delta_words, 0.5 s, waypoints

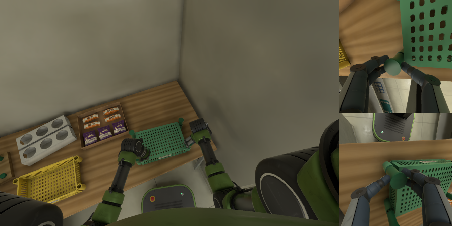R 129 918 318, -33 93 -15, -85 -36 -39, 22, tips 0 -18 144, 12 21 146, -12 21 147. L -189 918 224, -36 93 -2, 93 36 5, 22, tips 0 18 144, 12 -22 146, -12 -20 146. Base. Camera 1021, 0 86 51, 100 0 0

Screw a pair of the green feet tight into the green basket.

R down 1 near 2 cw 76 close 15t500520492i500482494m500481493 L left 1 down 1 near 2 cw 76 close 15t500481492i500518494m500516495 B500500500
